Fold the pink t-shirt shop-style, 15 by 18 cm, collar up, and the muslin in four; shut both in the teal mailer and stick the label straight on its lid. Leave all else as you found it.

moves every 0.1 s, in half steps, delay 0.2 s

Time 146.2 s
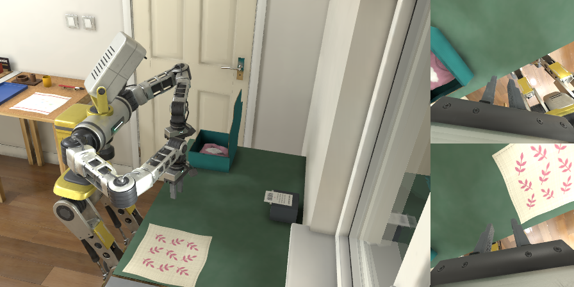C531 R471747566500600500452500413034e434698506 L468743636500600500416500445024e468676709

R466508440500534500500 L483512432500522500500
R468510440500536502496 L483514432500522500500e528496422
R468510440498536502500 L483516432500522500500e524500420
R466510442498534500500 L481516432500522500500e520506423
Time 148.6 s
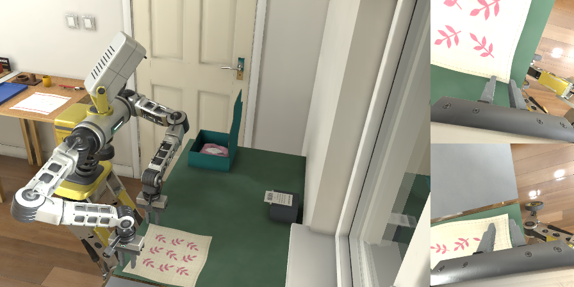C531 R434778503499600500403499524030e369697486 L449779560500600500403500523027e469698624

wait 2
R500502500
L500502500
R498504500 L500504500
R500504500
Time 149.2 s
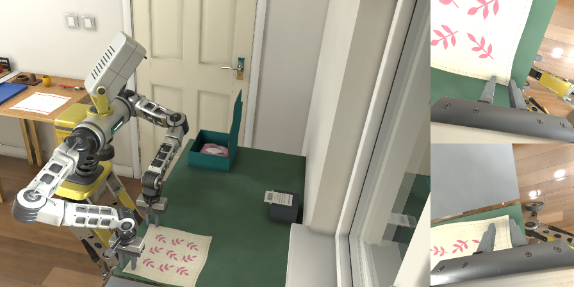C531 R435779503499600500403500523030e370698486 L449780560500600500403500523027e469699624

R500504500 L500502500
R500504500 L500502500
R500506500 L500504500
R500506500
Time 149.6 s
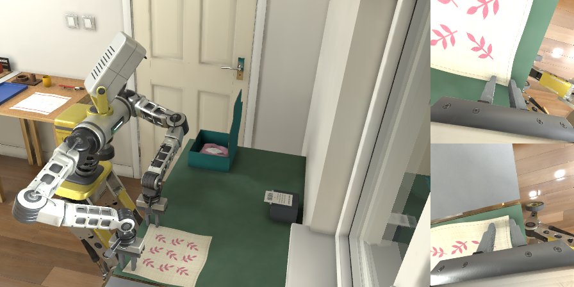C531 R434780503499600500403499523030e370698486 L449781560500600500403500523027e469700624

R500506500 L500502500
R500506500 L500502500
R502504500500500500493 L502504500500500500496
L504504499
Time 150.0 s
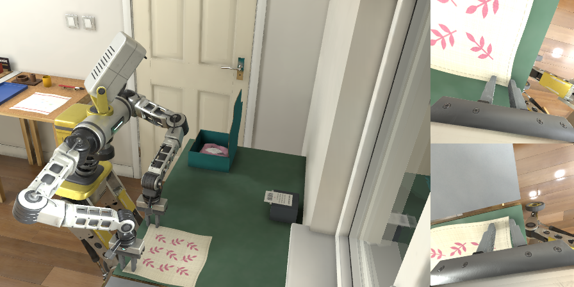C531 R434781503499600500403499523030e370699486 L449781560500600500403500523027e469700624

R504504499500500500491 L504506499500500500492
R506504499 L506506499
R506506499500500500496 L506506499500500500495
R508506499 L508504499
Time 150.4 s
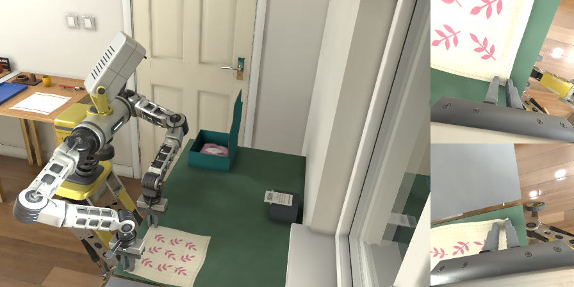C531 R435781503500600499403500524014e371699486 L449781560500600500403500523016e469700624

R508504497500500500496 L508504499500500500496
R508504497 L508506499
R506506497500500500495 L508506499500500500495
R508506497 L510506499
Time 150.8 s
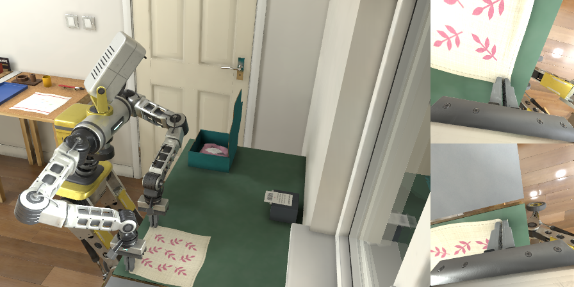C531 R436781503500600499403500524003e372699486 L450781559500600500403500523005e469701624

hold
R504504497
hold
hold
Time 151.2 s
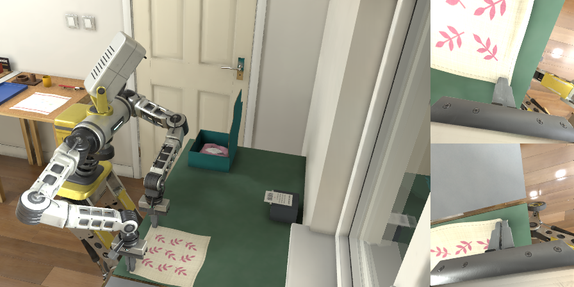C531 R437781503500600499403500524002e373699486 L451781559500600500403500524000e469701624

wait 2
L500494500500500500510
L496488501502500500517
L494490501
L492496501500500500513
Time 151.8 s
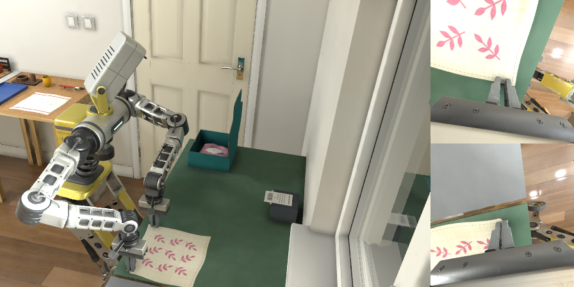C531 R437781503500600499403500524002e373699486 L451780559499600500403500523017e469701624

L492498501
L492500501500500500508
L492506501
L494512501
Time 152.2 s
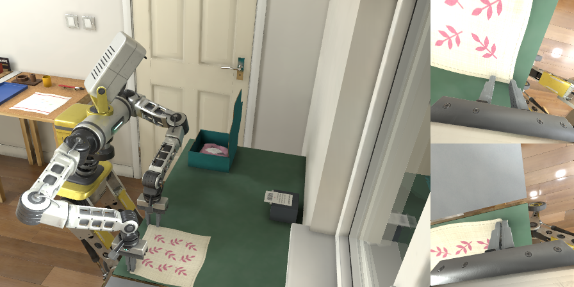C531 R437781503500600499403500524002e373699486 L449779559500600500403500523038e469700624

hold
hold
hold
L496500501
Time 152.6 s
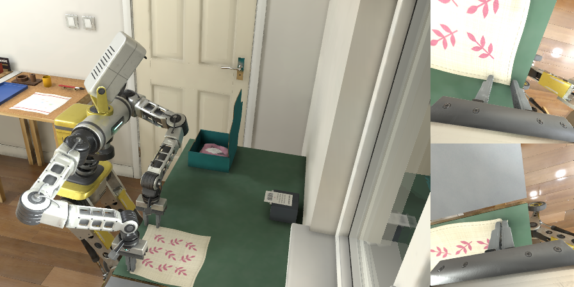C531 R437781503500600499403500524002e373699486 L448781560500600500403500524038e469701624

L494500501
hold
hold
hold
L500502500
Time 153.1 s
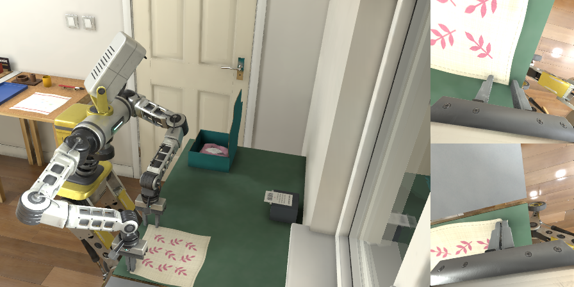C531 R437781503500600499403500524002e373699486 L448781560500600500403500524038e469700624

L500504500
L500506500
L500506500
L500508500
hold
L500506500500500500495
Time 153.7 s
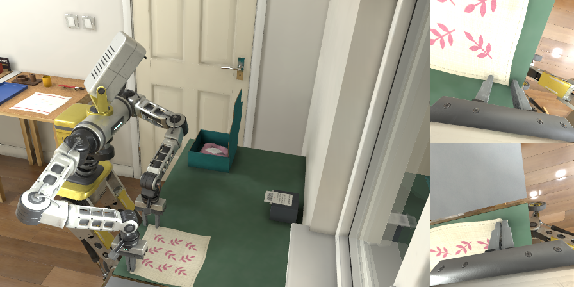C531 R437781503500600499403500524002e373699486 L447781560500600500403500523038e469701624

L502506500
L502506500500500502494
L504506499
L504506499502500502496
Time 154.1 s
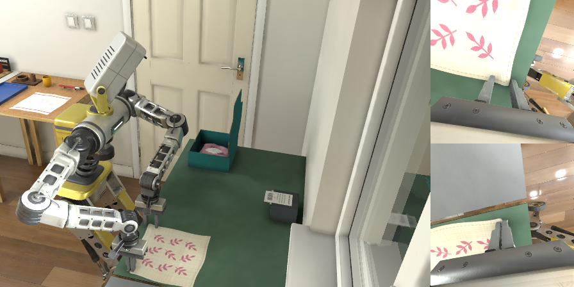C531 R437781503500600499403500524002e373699486 L448781560501600500403501523027e469701624

L506506497
L506506499500500500495
L506506499
L506508499500500500495
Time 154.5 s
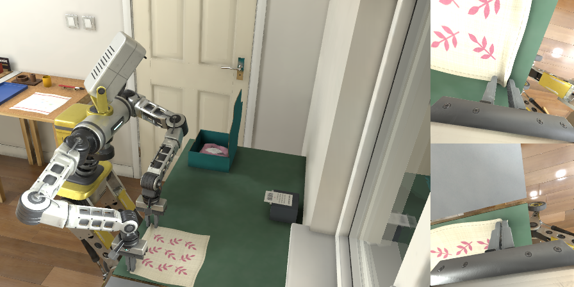C531 R437781503500600499403500524002e373699486 L449781559500600500403500523018e469701624

L508506499
L506506499502500500497
L508508499
L506508499500500500497
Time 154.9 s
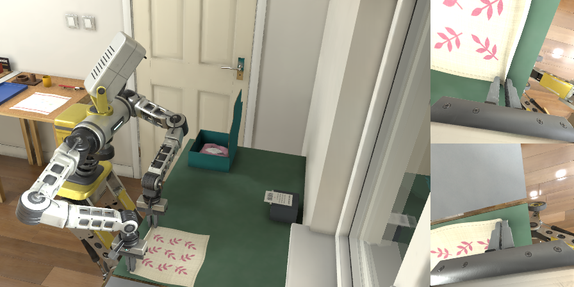C531 R437781503500600499403500524002e373699486 L450781559500600500403500523009e469701624

L508506499
hold
L508508499
hold
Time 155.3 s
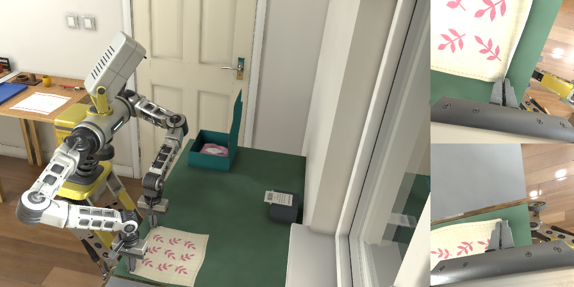C531 R437781503500600499403500524002e373699486 L450781559500600500403500523003e469701624

L506506501
hold
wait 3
R502494500 L504496499
R504482499 L506484499
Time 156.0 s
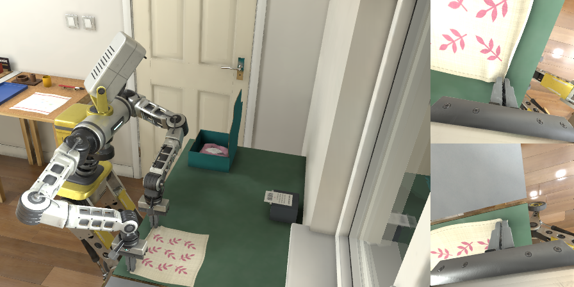C531 R437781503500600499403500524002e373699486 L451781559500600500403500523003e469701624

R504466499 L504468499500500502495
R504452499 L504452501
R506442499 L506442501
R508436501502500502500 L508436499
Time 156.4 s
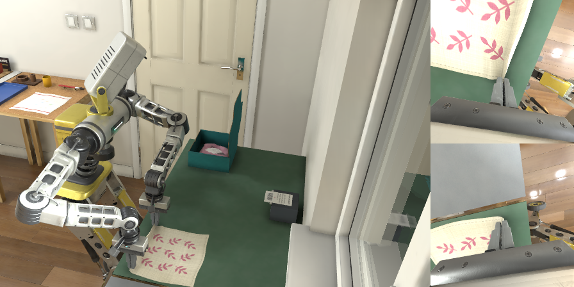C531 R438776503500600499403500524002e372699486 L452777559499600500403499523002e470700625

R508434503 L508434501
R508434503 L506432503e503458508
R507432505 L507432505
R507430507 L509432507
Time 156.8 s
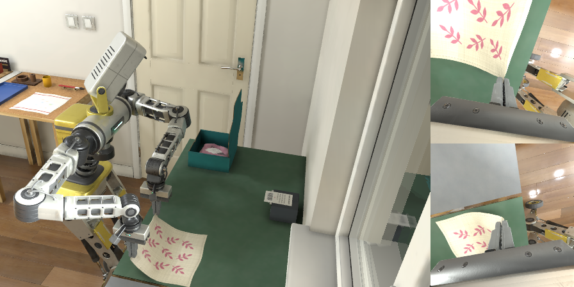C531 R440762503499600500403499524002e371697486 L453763559499600500403499523002e471693627

R511430511 L511430511
R512430515 L512430515
R513432521 L511432519
R511436523 L511434523e503458524
